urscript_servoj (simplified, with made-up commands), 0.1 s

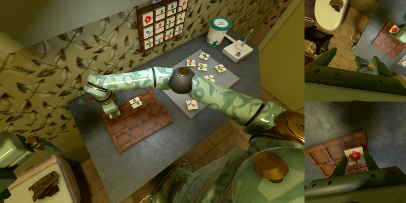R joints 92 2 -88 52 -130 107 -53, 582 -21 58, 0 -1 -100, 93 -36 1, 51. L joints 135 43 -103 92 164 -128 95, 464 238 320, 0 0 -100, 0 -100 0, 110. Torso joints 340. Base. Camera 244 69 682, 33 -35 -88, -74 -67 -1
right: servoj([1.5979, 0.0272, -1.5389, 0.9022, -2.2701, 1.8754, -0.9266])
right: rq_move(137)
left: servoj([2.3535, 0.7437, -1.8009, 1.6077, 2.8602, -2.2337, 1.6583])
left: rq_move(0)
set_torso([0.340])
set_base([0.000, 0.000, 0.0000])

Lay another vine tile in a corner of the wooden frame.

right: servoj([1.5907, -0.0376, -1.5456, 0.7889, -2.2559, 1.8410, -1.0183])
right: rq_move(144)
left: servoj([2.3535, 0.7426, -1.8007, 1.6075, 2.8608, -2.2330, 1.6589])
set_base([0.000, 0.000, -0.0001])
